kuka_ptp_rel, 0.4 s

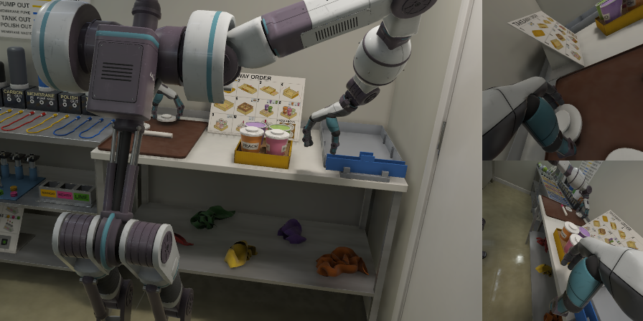R joints 27 118 -42 117 -18 30 87, 447 -517 942, -1 0 -100, 58 81 0, 82, tips 21 7 153, 30 109 155, 6 109 155. L joints 97 16 -68 24 104 -67 -74, 975 180 843, 1 -1 -100, -35 94 -1, 87, tips 21 -1 153, 30 -107 154, 6 -109 154. Torso joints 466. Base. Camera -1120 -403 1452, 93 10 -35, 13 -99 6

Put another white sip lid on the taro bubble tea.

R: PTP_REL {A1 -0.07, A2 -0.13, A3 0.05, A4 -0.19, A5 -0.02, A6 0.12, A7 -0.02}
R: GRIP(82.4)
L: PTP_REL {A1 -1.43, A2 7.97, A3 -2.77, A4 25.27, A5 -6.78, A6 6.64, A7 22.94}
L: GRIP(72.0)
L: SET_thumb({thumb_x 1.4, thumb_y 0.7, thumb_z 0.1})
